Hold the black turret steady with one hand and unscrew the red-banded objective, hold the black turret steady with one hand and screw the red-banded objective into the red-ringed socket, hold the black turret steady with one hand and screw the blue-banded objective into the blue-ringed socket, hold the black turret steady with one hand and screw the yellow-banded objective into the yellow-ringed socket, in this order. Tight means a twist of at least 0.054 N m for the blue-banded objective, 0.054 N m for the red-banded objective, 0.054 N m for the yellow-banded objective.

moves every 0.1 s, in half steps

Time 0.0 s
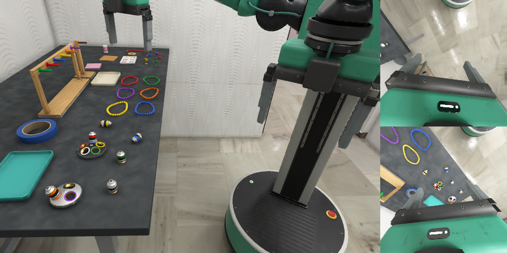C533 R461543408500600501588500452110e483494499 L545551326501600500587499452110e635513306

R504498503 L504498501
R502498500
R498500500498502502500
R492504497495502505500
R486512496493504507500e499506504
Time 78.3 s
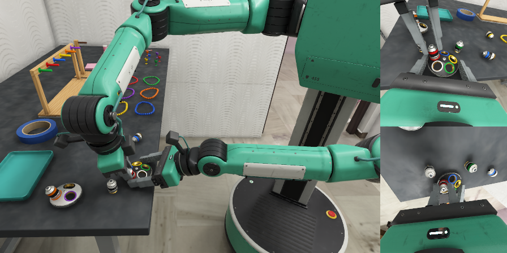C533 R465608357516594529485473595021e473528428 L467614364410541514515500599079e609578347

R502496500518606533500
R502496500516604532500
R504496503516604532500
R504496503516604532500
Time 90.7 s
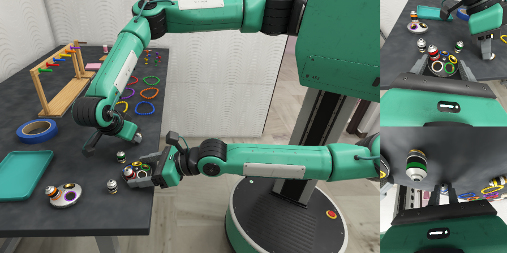C533 R460614400527578557410500543020e469531450 L467614364410541514515500599079e609578347

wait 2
R504488501
R504478501500502502500
R503460494504512517500
R502446486507524535500
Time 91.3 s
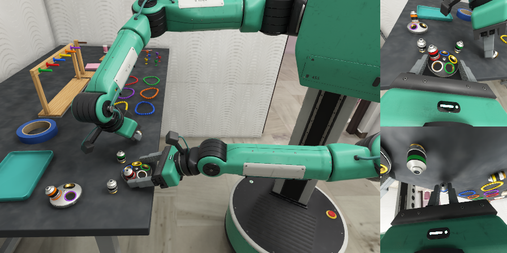C533 R461610399525578557411495546020e469530451 L467614364410541514515500599079e609578347

R502444472509536554500
R501450462508546564500
R501462450505550567500
R498472441501552569500e503482450
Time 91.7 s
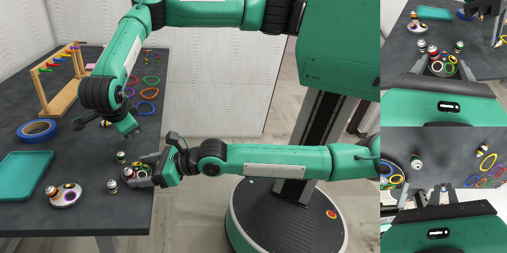C533 R460600391508583556440460569020e469525448 L467614364410541514515500599079e609578347

R498480435497552568500e507482444
R499482433493552568500
R498482435487554567500
R498482435483554566500
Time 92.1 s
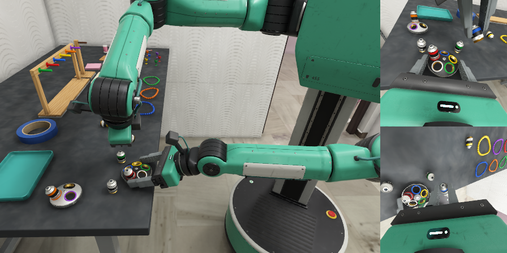C533 R459597377487584553494446584020e471521437 L467614364410541514515500599079e609578347

R499496443479552566500
R500510452477550564500
R503526464474546557500
R503536474475540549500
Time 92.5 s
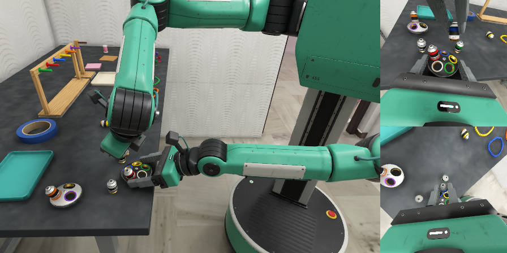C533 R459599367467582547546470584020e473522429 L467614364410541514515500599079e609578347

R506532487484524530500
R507520495492510511500
R506506501
hold
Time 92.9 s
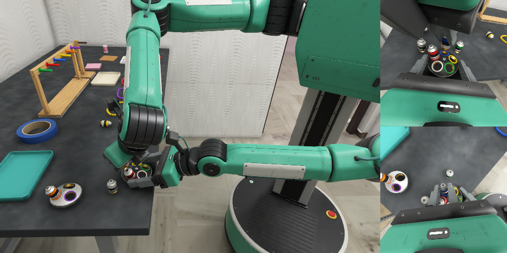C533 R460604365462581545558483580020e473525426 L467614364410541514515500599079e609578347

hold
hold
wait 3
R504502501
R504506501500500502500
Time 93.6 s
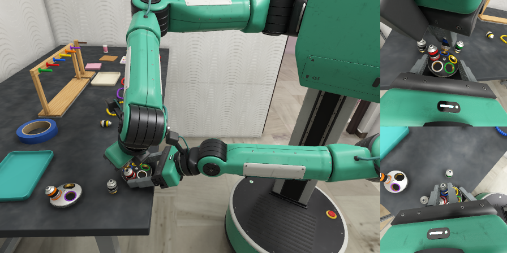C533 R460605365462581545558483580020e473525426 L467614364410541514515500599079e609578347

R506508499
R508508499
R506508501
R504506501
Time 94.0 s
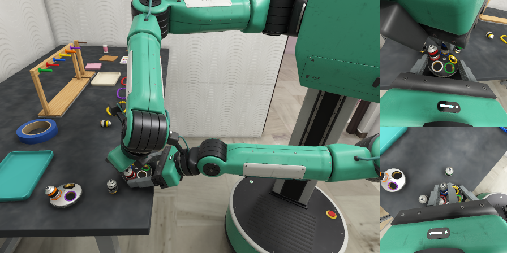C533 R461607365461580545558483580020e474526425 L467614364410541514515500599079e609578347

R504502501
R504500501500500502500
hold
hold
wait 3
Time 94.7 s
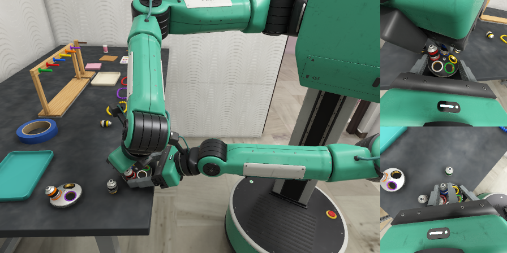C533 R461608365461580546558483580021e474527425 L467614364410541514515500599079e609578347

R502498500500500500500
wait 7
R502498500500500500510
R502498500500500500509
hold
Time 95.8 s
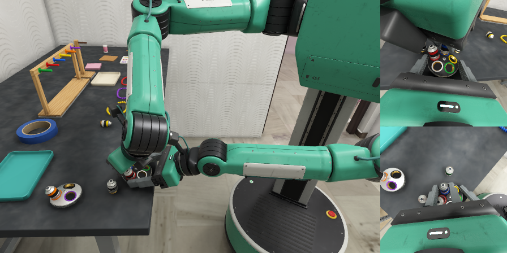C533 R461608365461580546558483580030e474527425 L467614364410541514515500599079e609578347

hold
R504496503498500500500
R504498503495502495500
R504498501489502489500
R502500500483504478500
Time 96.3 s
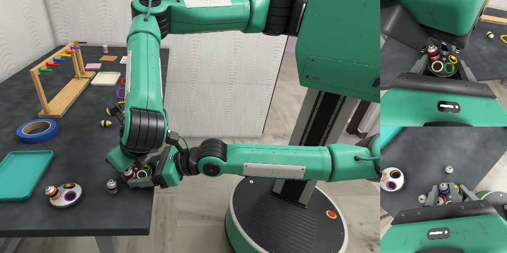C533 R461608365465583543558483580030e473527427 L467614364410541514515500599079e609578347

R502498500478506469500
R502498502474508466500
R504498503474508466500
R504498501474508464500
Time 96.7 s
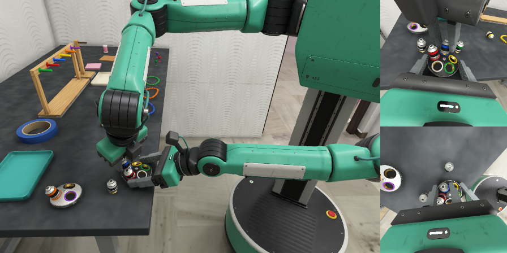C533 R461608365488595529558483579030e470528438 L467614364410541514515500599079e609578347

R504498501474508464500
R504498501472508464500
R504498501472506464500
R502496500474506466500
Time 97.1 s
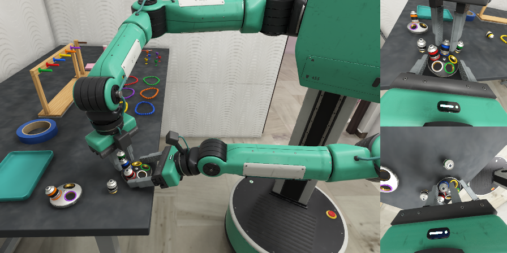C533 R461608364512599513559483579030e469531448 L467614364410541514515500599079e609578347

R502496500476506469500
R504498501481506475500
R504498501488504484500
R504498501495502491500
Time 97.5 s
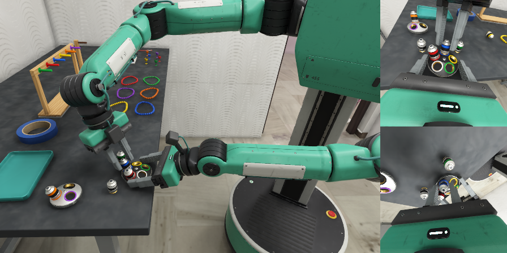C533 R461608364533594496558483580030e469533453 L467614364410541514515500599079e609578347

hold
hold
hold
hold
R504496501498496502496
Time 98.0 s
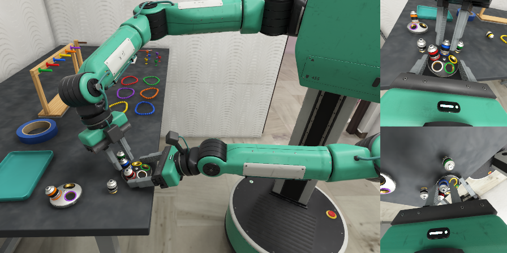C533 R461608365534594496558482579030e469534453 L467614364410541514515500599079e609578347

R502496500494486501500
R502496502483454504500
R502496502471420504500e501502496
R502496502465402505500
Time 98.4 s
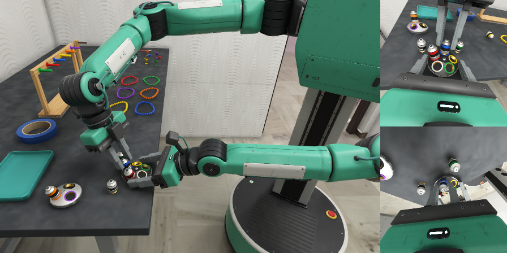C533 R461608365534594495530494595026e469534454 L467614364410541514515500599079e609578347

R502496502465400505500
R502498502465400505500
R502496500463400505500
R502496500463400505500
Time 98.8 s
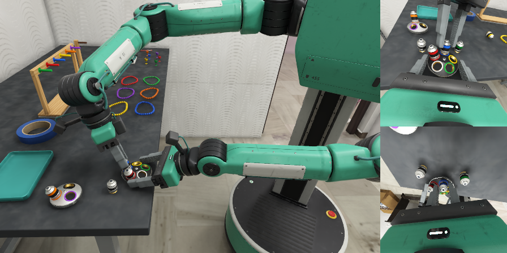C533 R461608365534594495459519589026e469535454 L467614364410541514515500599079e609578347

R502496502465400505500
R504496503465400505500e501500496
R504496501463400505500
R502496500463400505500
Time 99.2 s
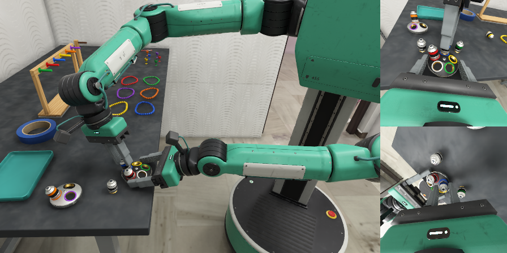C533 R461607365534594495412534532026e469536454 L467614364410541514515500599079e609578347

R502498502465400505500
R502498500465400505500
R504498501463400505500
R504496501463398505500
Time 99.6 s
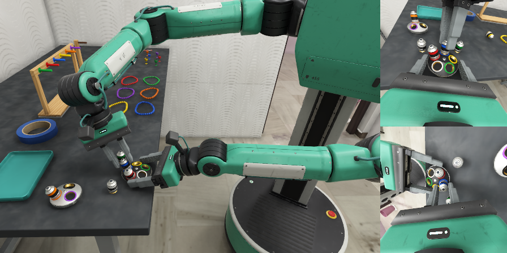C533 R461607365534594495415529456026e470538454 L467614364410541514515500599079e609578347

R504498503465398505500
R502498500465400505500e501502492
R502498500463400505500
R502496500463400505500
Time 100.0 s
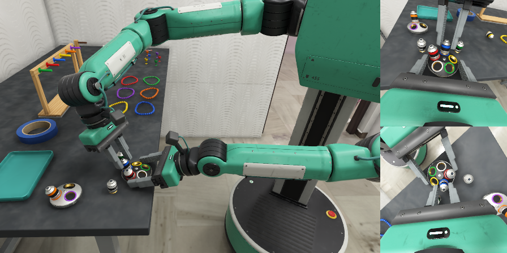C533 R461607365534594496459511409026e470538454 L467614364410541514515500599079e609578347

R504498503465402505500
R502496500469410506500
R502498500473424505500
R504496501484454502500
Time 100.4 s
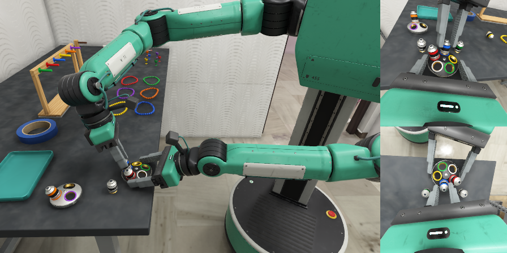C533 R461607365534594496525487404026e470540455 L467614364410541514515500599079e609578347

hold
hold
R502498500
hold
hold
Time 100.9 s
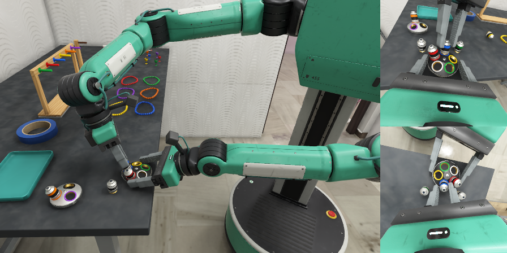C533 R461607365534594496538482409026e470540455 L467614364410541514515500599079e609578347

R504496503502504500491
R504496503504514499500
R502498502516546498500
R502498500529580496500e499492492
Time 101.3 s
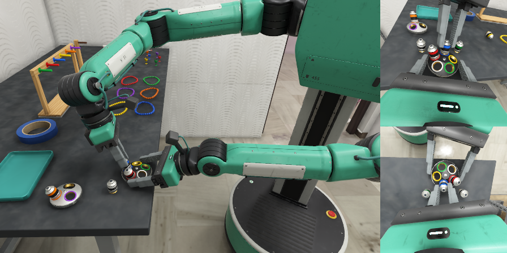C533 R461607365534594496516490402021e470540455 L467614364410541514516500599079e609578347

R502498500535598497500
R502498500537602497500
R502498502537600495500
R502496502535600495500
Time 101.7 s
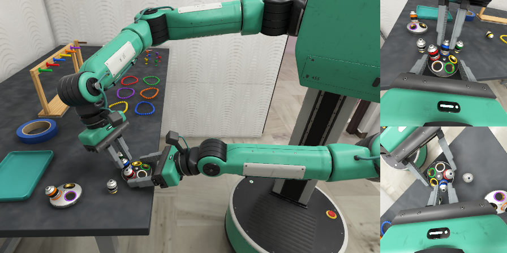C533 R461607365535594496447516417021e470538454 L467614364410541514516500599079e609578347

R502496502535600497500
R502496502537602497500
R502496502537602497500
R502496502535600497500e499490496
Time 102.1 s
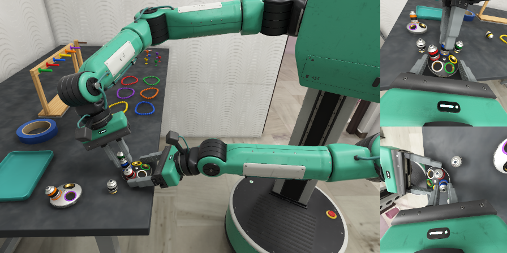C533 R461607365535594496408533481021e470538454 L467614364410541514516500599079e609578347

R502496502535600497500
R502496502537602497500
R502496502537602495500
R502496502535600495500
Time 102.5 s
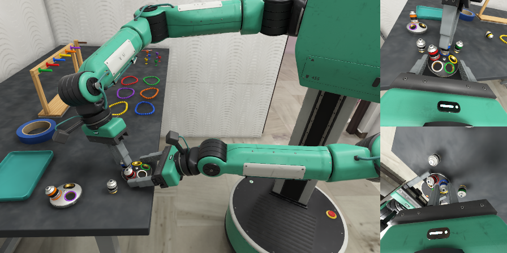C533 R461608365535594495423531556021e469536454 L467614364410541514516500599079e609578347

R502496502535600497500
R504496503537600497500
R504496503537602495500e499492492
R504496501537602495500
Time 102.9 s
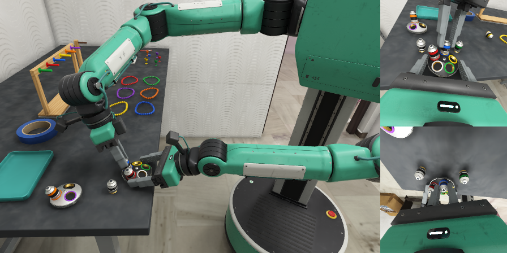C533 R461608365534594495483511598021e469535454 L467614364410541514516500599079e609578347

R502496500537600495500
R502496500535600495500
R502496502535600495500
R502496502535600495500e499490492
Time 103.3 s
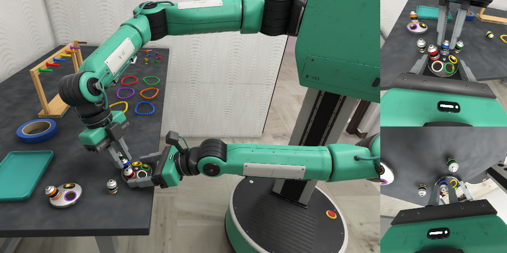C533 R461608365534594495553485584021e469534454 L467614364410541514516500599079e609578347

R502496502537602495500
R502494500537600495500
R502496500533590496500
R502496502527576497500
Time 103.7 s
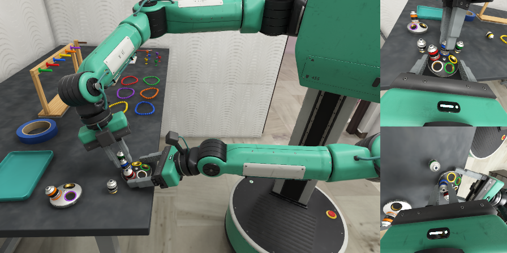C533 R461608365534594496591468526021e469532453 L467614364410541514515500599079e609578347

R502496502516546498500
hold
hold
hold
R502494500498496502510
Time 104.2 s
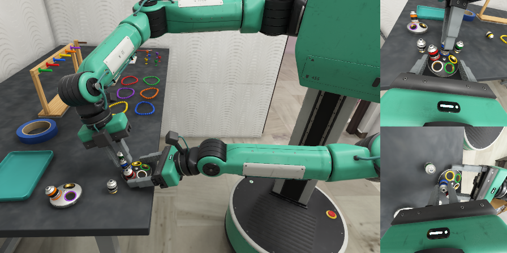C533 R461608365534594496593466512021e469532453 L467614364410541514515500599079e609578347

R502494500494486501505
R504496501481450504500
R504498503469414506500
R504498503463396505500
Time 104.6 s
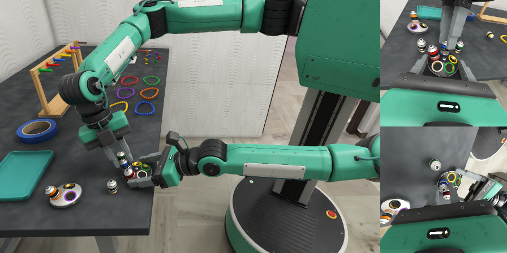C533 R461607365534594495584472547026e469532454 L467614364410541514515500599079e609578347

R504498501463394505500e501506494
R504498501463392507500
R502496500461392507500
R502496502461394505500
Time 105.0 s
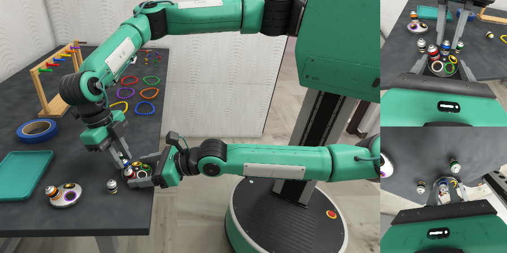C533 R461607365534594495525496597026e469534454 L467614364410541514515500599079e609578347

R502498500463394505500
R504498501463392507500
R504496501461392507500e501504496
R504496503461394505500
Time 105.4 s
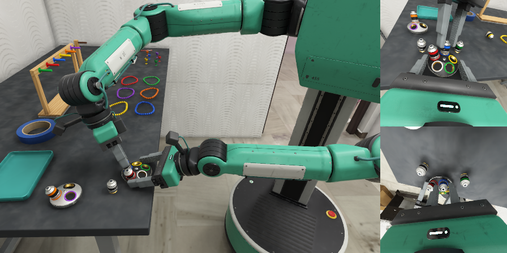C533 R461607365534594496450522584026e469535454 L467614364410541514515500599079e609578347

R502496500461394505500
R502498500463392505500
R502498500463392505500
R504498501461394505500
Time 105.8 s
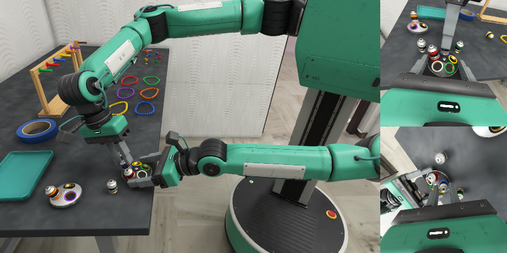C533 R461607365534594496408535517026e470537454 L467614364410541514515500599079e609578347

R504498503461394505500e501504496
R502496502461392507500
R502496500461392507500
R504498501461394505500
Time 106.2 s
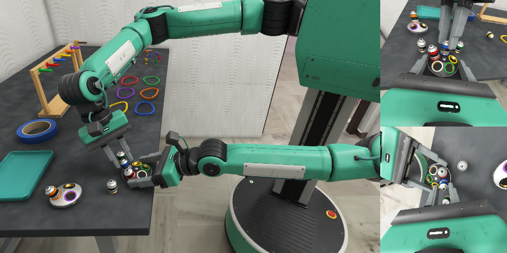C533 R461607365534594496425524438026e470538455 L467614364410541514515500599079e609578347

R504498501463394505500
R502498500463392505500
R502498500461392505500e501502494
R502498502461394505500
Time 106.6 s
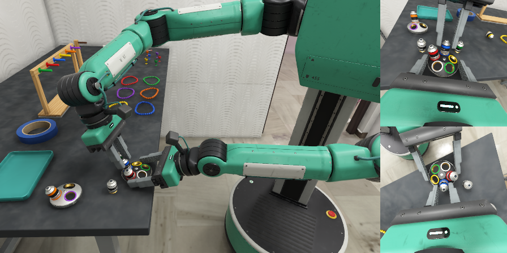C533 R461607365535594496492499400026e470539454 L467614364410541514515500599079e609578347

R502496502463396507500
R504496501467406506500
R504498501473422505500
R502498500484454502500
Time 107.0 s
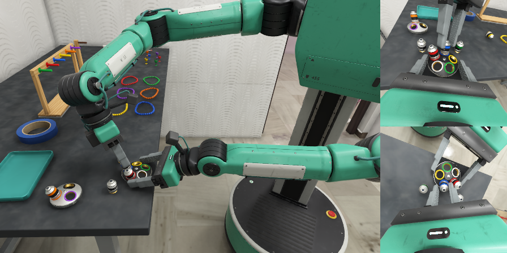C533 R461607365534594496555477420026e470540455 L467614364410541514515500599079e609578347

R502496500
hold
R504496501500500500500
hold
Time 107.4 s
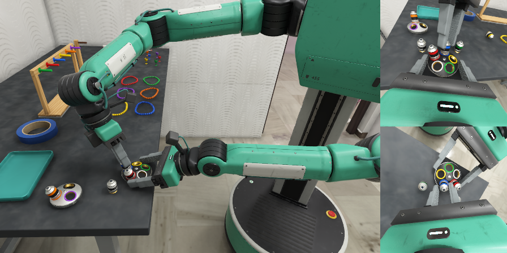C533 R461607365534594496561474425026e470540455 L467614364410541514515500599079e609578347

R504498501500500500491
R502498500502504500500
R502498502506514501500
R502498502516550498500
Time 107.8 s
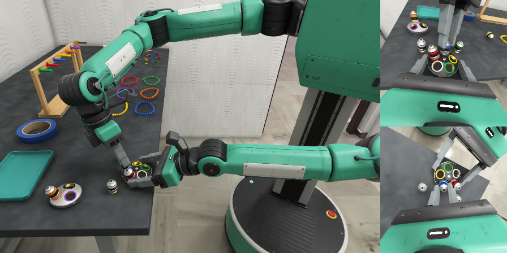C533 R461607365534594496555477420021e470540454 L467614364410541514515500599079e609578347

R502498502531586496500
R502498502537604495500
R502498500539606495500e499490492
R502498502539606495500
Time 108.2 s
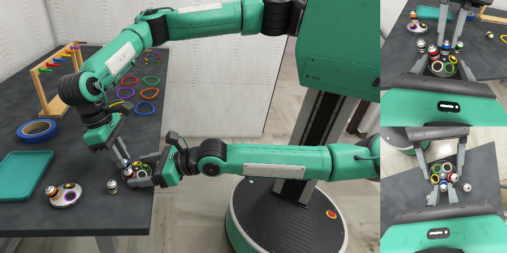C533 R461607365535594496484502401021e470539454 L467614364410541514515500599079e609578347

R502498502537606495500
R502498502537606497500
R502498502539606495500
R502498502539608495500
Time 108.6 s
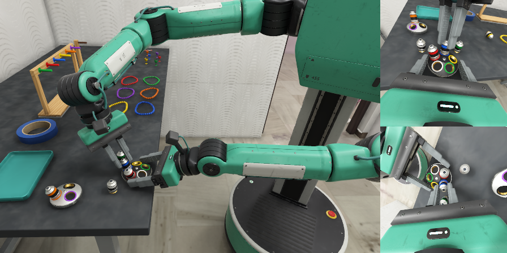C533 R461607365535594496427524436021e470538454 L467614364410541514516500599079e609578347

R502498502539608495500
R502498502539606495500e499494492
R504496503539606495500
R504496503539606497500
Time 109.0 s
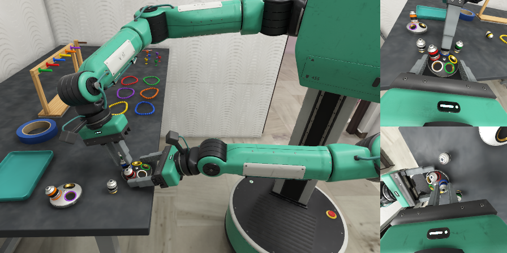C533 R461607365535594495409535524021e470537454 L467614364410541514516500599079e609578347

R504496503539606497500
R502496502537606495500
R502496502537606495500e499490494
R502496502539606495500
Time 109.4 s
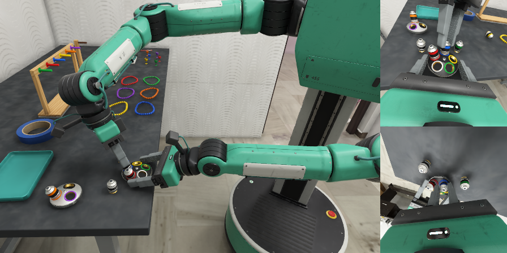C533 R461607365534594495455521587021e469535454 L467614364410541514516500599079e609578347

R504496503539608495500
R504496503539608495500
R504496501537606495500
R502496500537606495500
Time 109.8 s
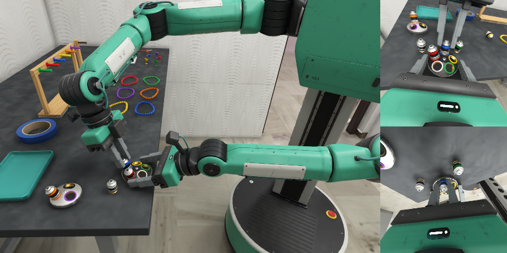C533 R461607365534594495531494595021e469534454 L467614364410541514516500599079e609578347

R502496500537606495500
R504496503537608495500e498490488
R504496503537606495500
R502496500533594494500
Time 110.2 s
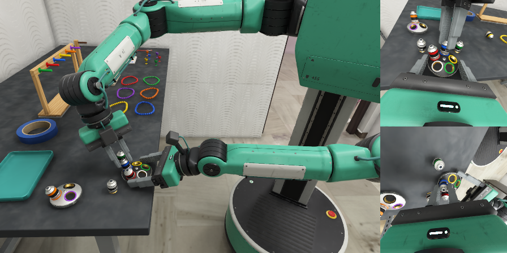C533 R461607365534594496586471542021e469532454 L467614364410541514516500599079e609578347

R502496500527576495500
R502496500516546498500
hold
hold
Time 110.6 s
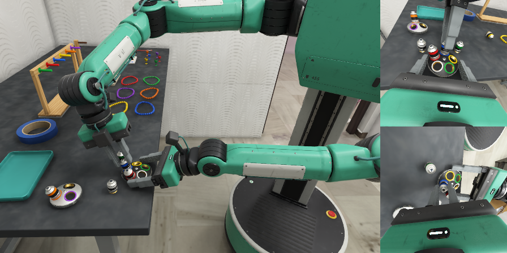C533 R461607365534594496593467514021e469532453 L467614364410541514515500599079e609578347

hold
R502496500498496500510
R502496502494486501505
R504496503481450504500
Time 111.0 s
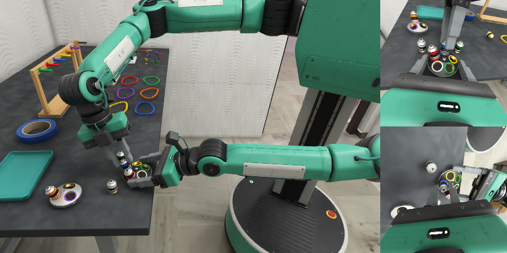C533 R461607365534594495592468523026e469532453 L467614364410541514515500599079e609578347

R504496501469414506500
R502498500465398505500
R502498502463394505500
R504498501461394505500e501502496
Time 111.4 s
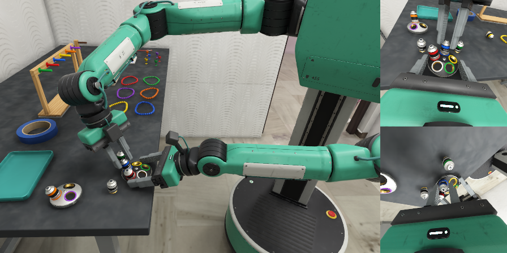C533 R461607365534594496551486585026e469533454 L467614364410541514515500599079e609578347

R504498501461394507500
R502496500463394507500
R502498502463392505500
R504498501461392505500
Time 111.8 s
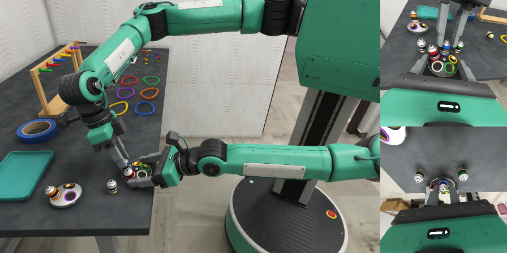C533 R461607365534594496476513596026e469534454 L467614364410541514515500599079e609578347

R504498501461394505500
R502496502461394507500
R502496500461394507500
R504496501463394505500
